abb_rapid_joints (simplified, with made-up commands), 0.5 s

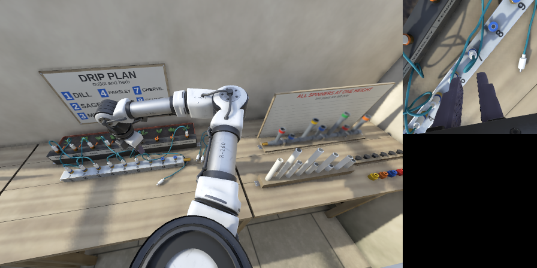R joints 29 102 -94 112 -88 86 -58, 674 190 151, 12 -9 -99, -63 -78 0, 19. Torso joints 665. Base. Head -9 46. Camera 249 -12 657, 68 -11 -72, -15 -99 0
MoveAbsJ [28.9,101.7,-93.9,112.2,-87.8,86.3,-57.9], v10, fine, tool0;
g_MoveTo 19.0;
Set_torso [665.0];
Set_base [0.0,0.0,0.0];
Set_head [-8.9,46.4];

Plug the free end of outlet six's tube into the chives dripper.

MoveAbsJ [50.1,86.8,-92.4,119.0,-78.0,74.5,-47.3], v200, fine, tool0;
g_MoveTo 58.0;
